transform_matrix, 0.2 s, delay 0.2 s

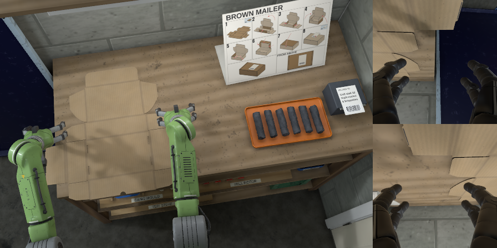R 746 -227 901, 61 1 -79, -1 100 0, 110, tips 18 -66 147, 18 59 147, -18 59 147, -18 -59 147. L 744 246 902, 61 0 -79, 0 100 0, 109, tips 18 66 147, 18 -59 147, -18 -58 147, -18 59 147. Base. Camera 180 -190 2204, 37 -5 -93, -15 -99 -1
right matrix: -0.794 -0.009 0.608 0.746 -0.008 1.000 0.006 -0.227 -0.608 0.000 -0.794 0.901; gripper: 0.110; thumb: 0.018 -0.066 0.147; index: 0.018 0.059 0.147; middle: -0.018 0.059 0.147; ring: -0.018 -0.059 0.147
left matrix: -0.793 -0.001 0.610 0.744 -0.001 1.000 0.001 0.246 -0.610 0.000 -0.793 0.902; gripper: 0.109; thumb: 0.018 0.066 0.147; index: 0.018 -0.059 0.147; middle: -0.018 -0.058 0.147; ring: -0.018 0.059 0.147
base: 0.000 0.000 0.000

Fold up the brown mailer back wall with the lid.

right matrix: -0.792 -0.009 0.610 0.756 -0.008 1.000 0.005 -0.227 -0.610 -0.001 -0.792 0.881; gripper: 0.079; thumb: 0.018 -0.052 0.147; index: 0.018 0.040 0.147; middle: -0.018 0.040 0.147; ring: -0.018 -0.040 0.147
left matrix: -0.791 -0.002 0.612 0.754 -0.002 1.000 0.001 0.247 -0.612 0.000 -0.791 0.882; gripper: 0.081; thumb: 0.018 0.052 0.147; index: 0.018 -0.042 0.147; middle: -0.018 -0.041 0.147; ring: -0.018 0.042 0.147
